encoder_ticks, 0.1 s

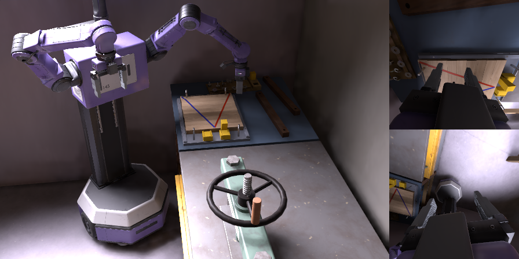R joints 152 31 55 83 3 -127 84, 470 -186 460, 0 0 -100, 0 -100 0, 94. L joints 138 9 -56 107 57 -56 -18, 335 573 142, 1 0 -100, 75 -66 1, 55. Torso joints 645. Base. Camera 1720 -731 1197, -66 49 -57, 60 80 -1
3776,2406,2669,2989,2084,609,3006,94,3617,2150,1414,3271,2694,1416,1841,55,645,0,0,2048

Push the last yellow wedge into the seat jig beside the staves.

3776,2406,2669,2989,2084,609,3006,94,3581,2242,1316,3193,2738,1388,2049,55,645,0,0,2048
